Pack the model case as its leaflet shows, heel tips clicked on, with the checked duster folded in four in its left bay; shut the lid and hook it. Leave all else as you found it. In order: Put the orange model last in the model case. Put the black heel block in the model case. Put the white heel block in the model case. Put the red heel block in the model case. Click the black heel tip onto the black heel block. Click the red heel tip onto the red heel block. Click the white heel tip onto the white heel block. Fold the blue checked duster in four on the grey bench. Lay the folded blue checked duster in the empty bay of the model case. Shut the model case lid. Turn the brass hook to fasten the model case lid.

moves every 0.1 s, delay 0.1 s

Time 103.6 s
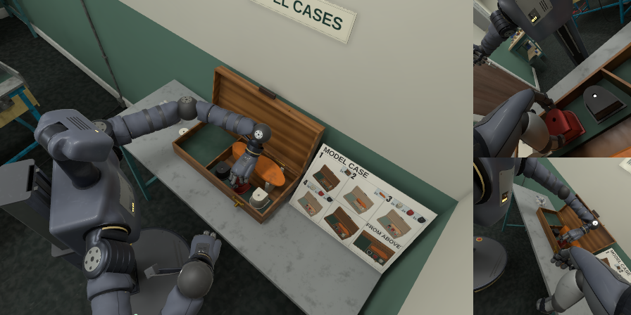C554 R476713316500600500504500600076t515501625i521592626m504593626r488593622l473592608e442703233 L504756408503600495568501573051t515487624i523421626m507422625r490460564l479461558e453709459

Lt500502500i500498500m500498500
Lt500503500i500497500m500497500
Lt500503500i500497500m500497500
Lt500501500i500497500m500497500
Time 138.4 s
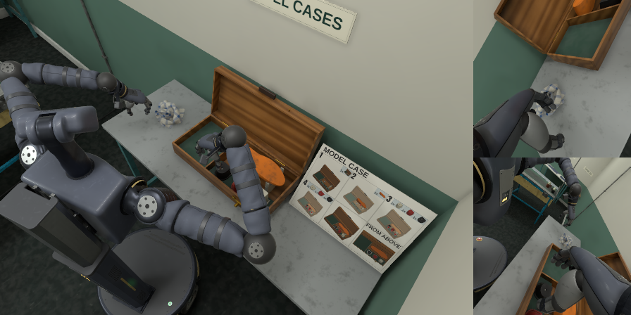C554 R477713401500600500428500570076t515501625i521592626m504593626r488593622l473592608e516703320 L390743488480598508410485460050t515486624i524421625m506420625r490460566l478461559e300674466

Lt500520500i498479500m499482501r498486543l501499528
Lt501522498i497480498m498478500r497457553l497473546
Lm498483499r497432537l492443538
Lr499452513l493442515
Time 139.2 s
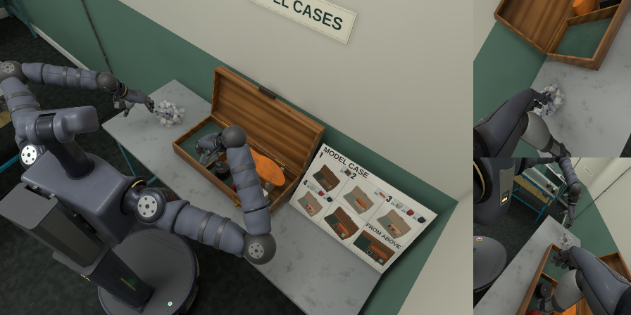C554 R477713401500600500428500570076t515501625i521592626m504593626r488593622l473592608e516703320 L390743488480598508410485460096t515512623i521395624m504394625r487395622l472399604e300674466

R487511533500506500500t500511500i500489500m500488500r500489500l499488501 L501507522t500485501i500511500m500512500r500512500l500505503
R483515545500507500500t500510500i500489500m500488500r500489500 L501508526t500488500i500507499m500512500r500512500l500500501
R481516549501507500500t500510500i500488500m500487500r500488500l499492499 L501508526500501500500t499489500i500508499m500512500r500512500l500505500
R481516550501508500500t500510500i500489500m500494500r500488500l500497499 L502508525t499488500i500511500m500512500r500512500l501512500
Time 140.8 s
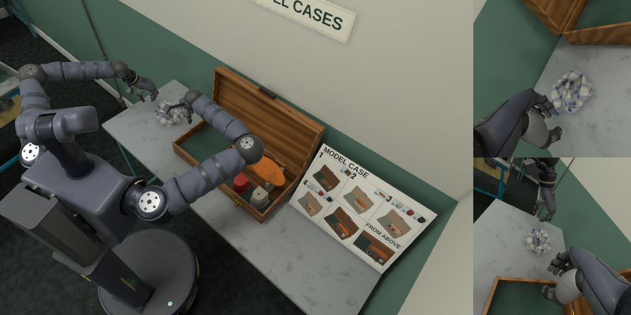C554 R446738477499600501462499592029t515524625i521569626m504569626r488570622l472572609e509686394 L392754521479598508409484461022t516470623i521434625m504433625r487430622l472428609e311683474

R481516550501508500500 L501507520t499508502
R481516550501508500500 L502505517
R482516551501508500500 L501504514500501500500e508504503
R481516550501508500500 L501505514e509504503
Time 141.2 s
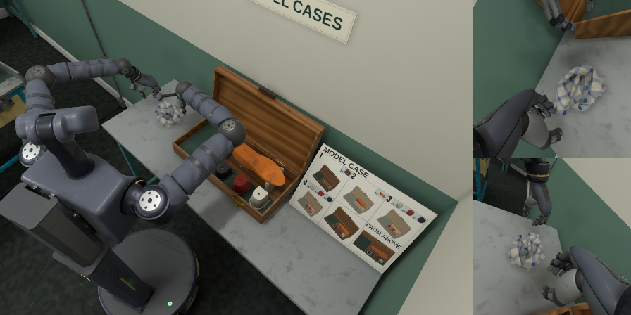C554 R438745499499600501473499596029t515524625i521569626m504569626r488570622l472572609e495689412 L393756530479598508409484461030t515475624i521431625m504431625r487430622l472428609e315687476

R482519548502508500500 L501507516
R485527542502507500500 L501513520
R489535533501505499500e463522521 L501518521
R494536519501503499500 L501519514
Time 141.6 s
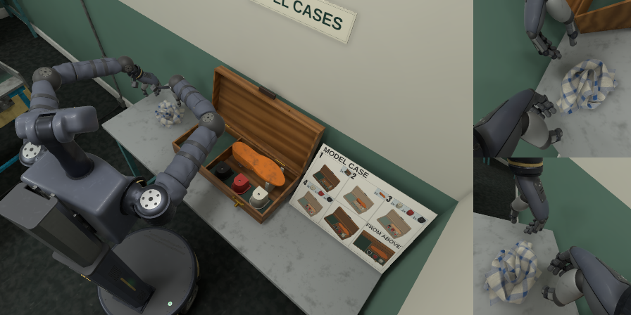C554 R430754519499600502483498599029t515524625i521569626m504569626r488570622l472572609e477697426 L393760537480598508409484462030t515476624i521431625m504431625r487430622l472428609e320690478

R498531508501502500500 L501515506
R501518501 L501507501
hold
hold
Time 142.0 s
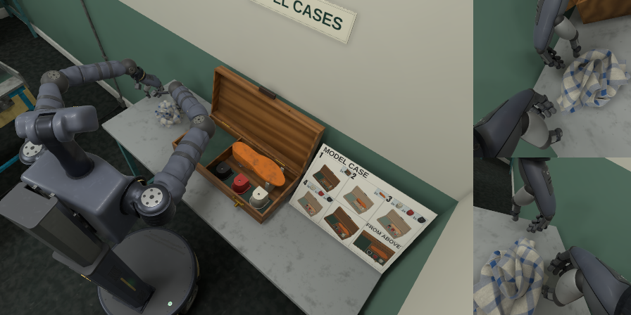C554 R428767524499600502486498599029t515524625i521569626m504569626r488570622l472572609e470704429 L393766541480598508409484462030t515476624i521431625m504431625r487430622l472428609e323695479

hold
hold
R500501500 L500501500
R502508501 L500508499
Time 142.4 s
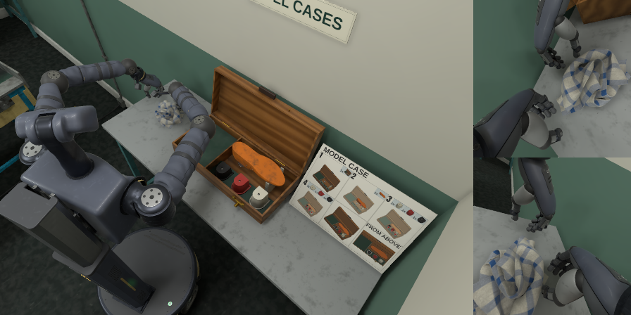C554 R428767524500600502487498599029t515524625i521569626m504569626r488570622l472572609e470704429 L393766541480598508409484462030t515476624i521431625m504431625r487430622l472428609e323695479

R503516502 L500516499
R503520502 L500520500
R501519501 L500519501
R499515499 L500515500
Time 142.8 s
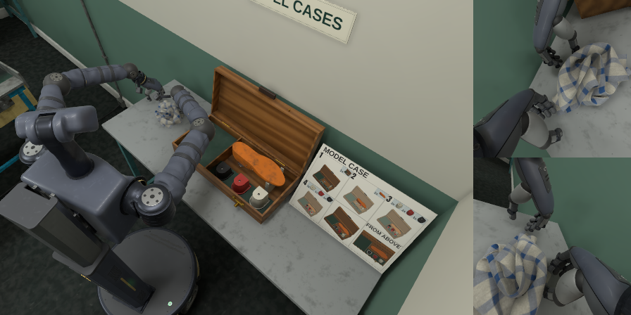C554 R429774525500600502487498599029t515524625i521569626m504569626r488570622l472572609e469708429 L393773541480598508409484462030t515476624i521431625m504431625r487430622l472428609e323698480

R497510497 L500509499
L500504499
hold
R500502500
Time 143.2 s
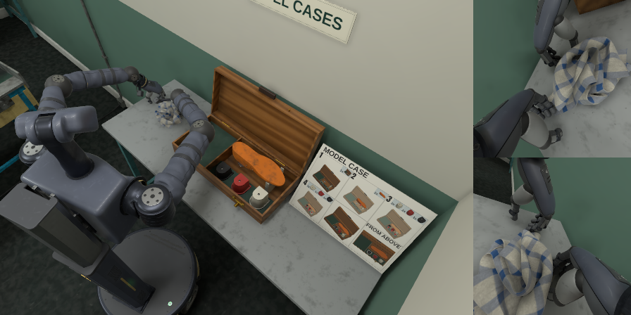C554 R429777524500600502487498599029t515525625i521569626m504569626r488570622l472572609e469710429 L393776541480598508409484462030t515476624i520431625m504431625r487430622l472428609e324700480

Li501500501
Rt500504500i500495500m500495500r500495500l500496500 Li501499501
R500503500t500505500i500494500m500494500r500494500l500495500 L500503500e502498500
R500504500t500505500i500494500m500494500r500494500l500495500e498499502 L500506500
Rt500505500i500494500m500494500r500494500l500495500
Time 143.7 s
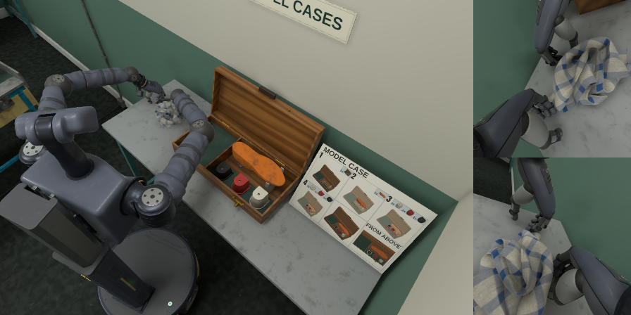C554 R429777524500600502487498599021t514528625i521564626m504564626r488566622l472568609e468710429 L393776541480598509409485462029t515476624i521432625m504431625r487430622l472428609e324700480

R501505501t501505500i500494500m500494500r500494500l500495500
Rt501505500i500494500m500494500r500494500l500495500 Li500497500
Rt501505500i500493500m500494500r500494499l500495500
Rt500505500i500494500m499494500r500494499l500495500 Li501496501
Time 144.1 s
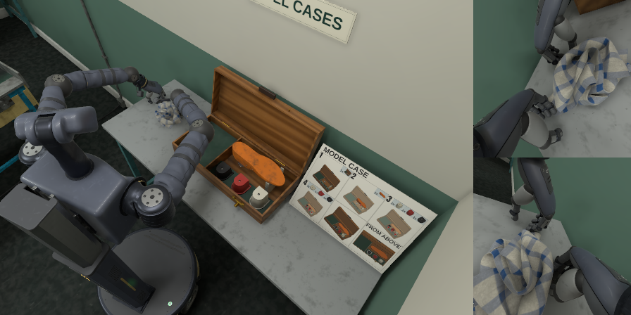C554 R429777524500600502487498599009t515533625i521557626m505557626r488558622l472562609e468709430 L393776541480598509409485462029t515476624i521432625m504431625r487430622l472428609e324699480

Rt500505500i500493499m499494499r500494500l500495500 Li501496501
Rt500505500i500493499m500494500l500495500
Rt500506500m500494500r500495500l500495500
Rt501506498m500498499r500495500l500492500 Li501496501
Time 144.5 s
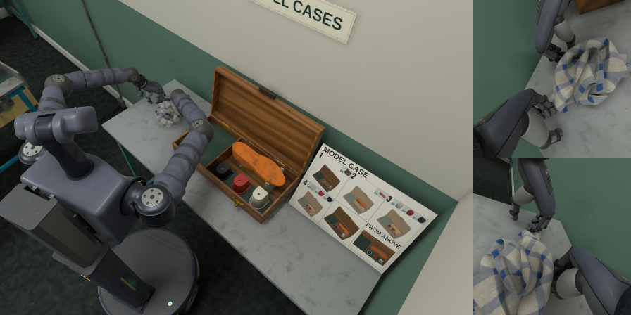C554 R429777524500600502486498599000t515536625i521551626m504550626r488552622l472556609e468709430 L393776541480598509409485462029t515476624i521432625m504431625r487430622l472428609e324699480

Rt501514495i499492497m500496497l500494500
Rt502521493i499489496m501494497 Li501495501
R501504500t502523492i499489495m501494497
R504499500500502500500
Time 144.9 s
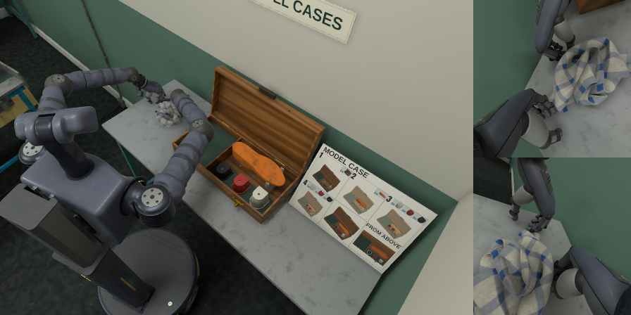C554 R429777524500600503486497599000t515536625i522549625m504549625r488547622l472549609e468709430 L393776541480598509409485462029t515476624i521432625m504431625r487430622l472428609e324699480

R509493500500504500500
R517486500500508500500 Li500494502
R523482499500511500500
R528483499500514500500 Li500493502
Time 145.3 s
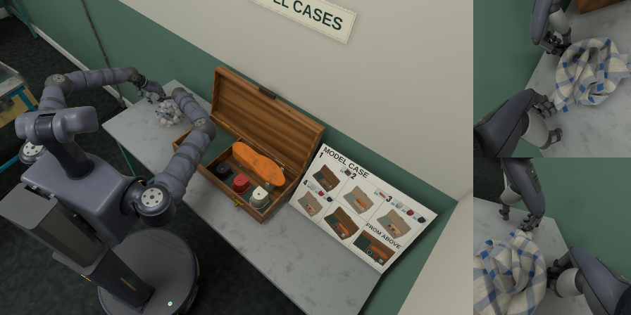C554 R434773523500600503495497600000t514539625i523549625m504549625r488547622l472549609e471707429 L393776541480598509409485462029t515476624i521432625m504431625r487430622l472428609e324699480

R531485499500515500500
R533487498499516500500 Li500493501
R534489498499516500500e509487495 Li500492501
R532490498500515500500
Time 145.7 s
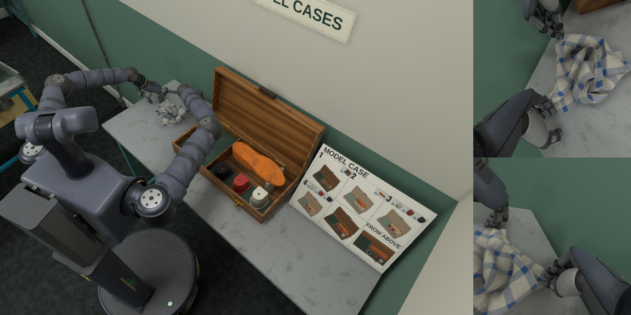C554 R447766522500600502518498598000t514539625i523549625m504548625r488547622l472549609e476702426 L393776541480598509409485462029t515476624i521432626m504431625r487430622l472428609e324699480

R530490499500515500500
R526492499499513500500 Li501491501
R521494500500510500500
R512497500500506499500
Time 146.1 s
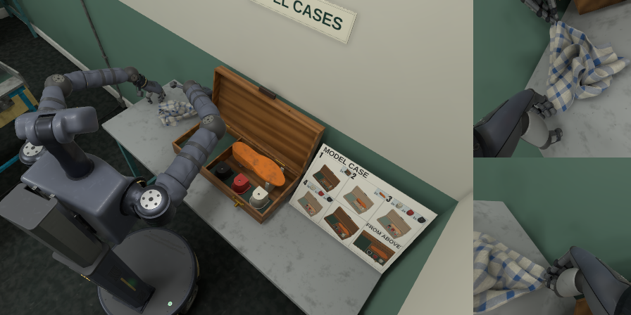C554 R459762522500600502537498593000t514539625i523549625m504548625r488547622l472549609e479698424 L393776541480598509409485462030t515476624i521432625m504431625r487430622l472428609e324699480

hold
hold
hold
Li501492501
hold
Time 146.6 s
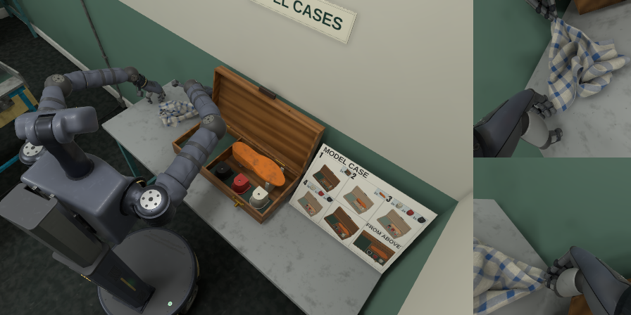C554 R461762521501600502541497591000t514539625i523549625m504548625r488547622l472549609e480697424 L393776541480598509409485462030t515476624i521431625m504431625r487430622l472428609e324699480

R500501502
R500502502 Li501491502
hold
hold
hold
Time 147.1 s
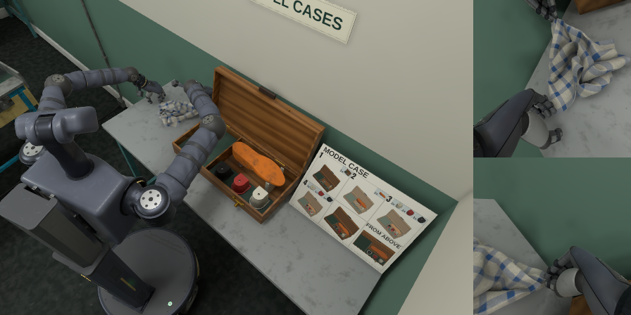C554 R461762522502600502540497591000t514539625i523549625m504548625r488547622l472549609e480698424 L393776541480598509409485462030t515476624i521431625m504431625r487430622l472428609e324699480

L501500500500494500500i500492501
L502495499500488498500
L504493499501484497500
L504492498501483497500i500503500
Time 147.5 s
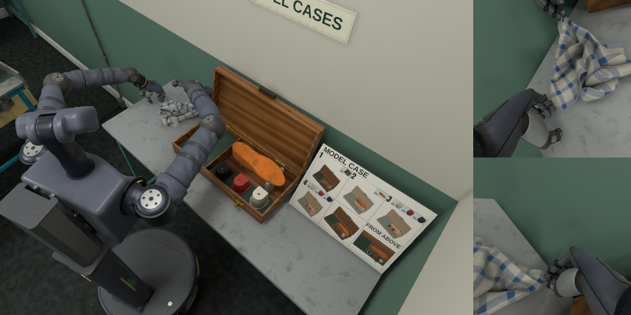C554 R461762522501600502540498591000t514539625i523549625m504548625r488547622l472549609e480698424 L394775541481598507413487452034t515476624i521423627m504431625r487430622l472428609e324697480

L504494497501482497500i500507499e500492499
L504497498502481498500i500507499e502496500
L504499499501481497500e502498500
L505499498501482497500e504500501
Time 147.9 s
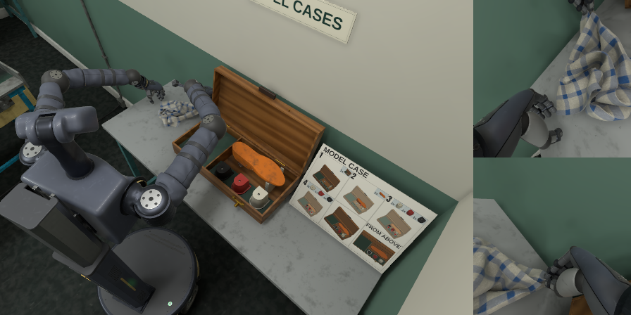C554 R461762522501600502540498591000t514539625i523549625m504548625r488547622l472549609e480698424 L396773540484599504429491430031t515476624i521430626m504431625r487430622l472428609e324694479

L504500498501482497500
L505500498501481497500
L504500498501481497500
L504501497501482497500
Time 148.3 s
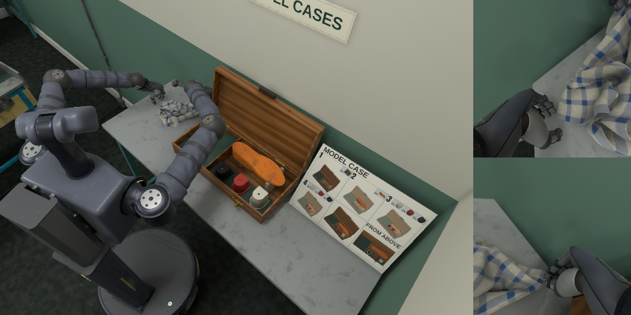C554 R461762522501600502540498591000t514539625i523549625m504548625r488547622l472549609e480698424 L398773539488599502450495413030t515476624i521430626m504431625r487430622l472428609e326693480

L504501498502482497500
L504500498502481497500
L504500497501481497500
L504501497501482497500e513500501
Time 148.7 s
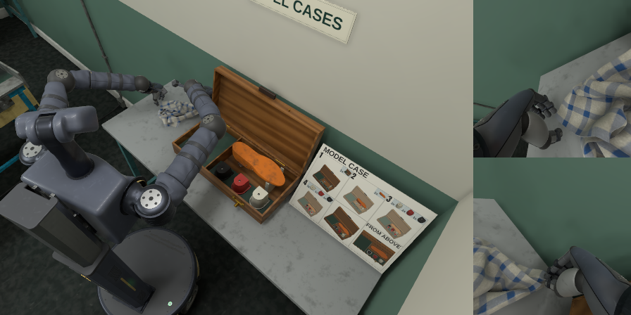C554 R461762522501600502540498591000t514539625i523549625m504548625r488547622l472549609e480698424 L399773538492600501476499403030t515476624i521430626m504431625r487430622l472428609e330693480

L504501498501482497500e514497500
L504500498501482497500
L504500498501482497500
L504500498501483497500
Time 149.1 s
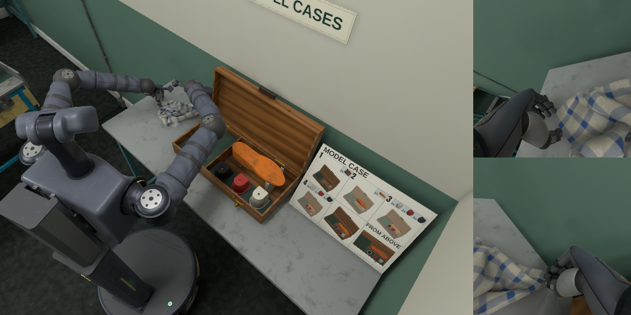C554 R461762522501600502540498591000t514539625i523549625m504548625r488547622l472549609e480698424 L401773537496600501503501400030t515476624i521430626m504431625r487430622l472428609e335693480

L503500498501486497500
L502500498501489498500
L501500499500493499500
hold
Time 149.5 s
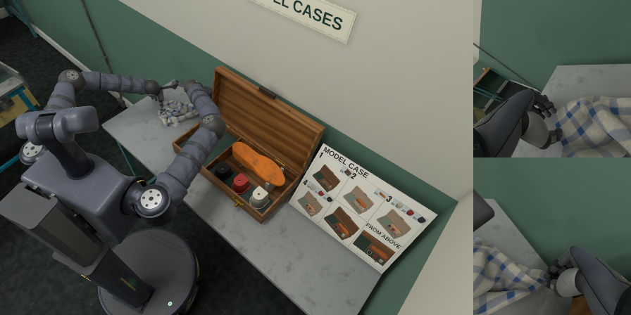C554 R461762522501600502540498591000t514539625i523549625m504548625r488547622l472549609e480698424 L403773536500600502522502403030t515476624i521430626m504431625r487430622l472428609e339694480

hold
L504504502
L507507504
L506509503
